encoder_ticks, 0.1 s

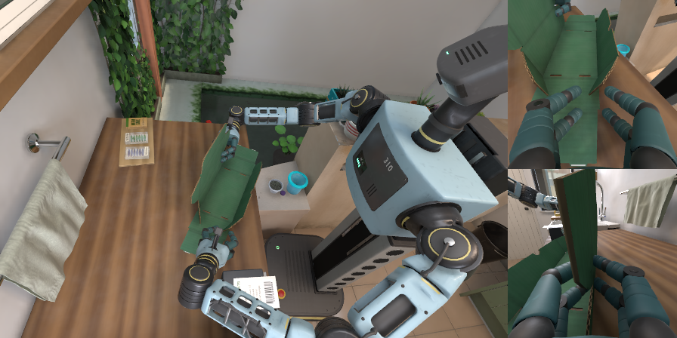R joints 21 40 -21 70 129 -75 -6, 518 -198 74, 21 97 -11, 98 -21 -1, 0, tips 19 -6 129, 19 6 130, -19 7 130, -19 -5 130. L joints 53 37 -64 69 118 -76 -1, 492 98 37, -23 -77 -59, -96 29 0, 31, tips 18 24 131, 19 -23 131, -19 -23 131, -19 23 131. Torso joints 688. Base. Camera 521 400 743, -14 -63 -76, -98 1 18
2282,2499,1811,2842,3519,1196,1977,0,19,-6,129,19,6,130,-19,7,130,-19,-5,130,2654,2474,1316,2833,3388,1178,2035,31,18,24,131,19,-23,131,-19,-23,131,-19,23,131,688,0,0,2048

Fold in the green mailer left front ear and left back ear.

2285,2503,1806,2846,3510,1200,1983,0,19,18,115,19,-31,101,-19,-35,88,-19,37,84,2644,2458,1313,2872,3366,1243,2098,29,19,23,131,19,-23,131,-19,-23,131,-19,23,131,688,0,0,2048
